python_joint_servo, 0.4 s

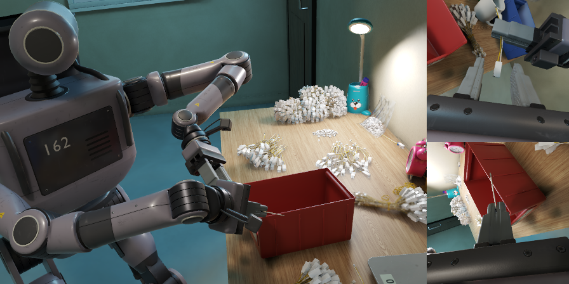R joints 72 -9 -52 46 -92 64 30, 551 170 175, 2 83 -56, 17 -56 -81, 1. L joints 104 60 -112 141 21 -61 -49, 455 167 191, 85 -27 -46, 7 -79 60, 41. Torso joints 233. Camera 1009 -353 685, -66 61 -44, 71 70 -10
right.servo_j([1.264, -0.164, -0.912, 0.798, -1.601, 1.117, 0.521])
right.gripper.move(0.001)
left.servo_j([1.807, 1.039, -1.950, 2.466, 0.369, -1.065, -0.853])
left.gripper.move(0.041)
torso.move(0.233)

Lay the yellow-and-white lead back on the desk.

right.servo_j([1.263, -0.165, -0.912, 0.797, -1.602, 1.116, 0.519])
right.gripper.move(0.000)
left.servo_j([1.809, 0.977, -1.970, 2.323, 0.375, -0.973, -0.857])
left.gripper.move(0.024)
torso.move(0.234)
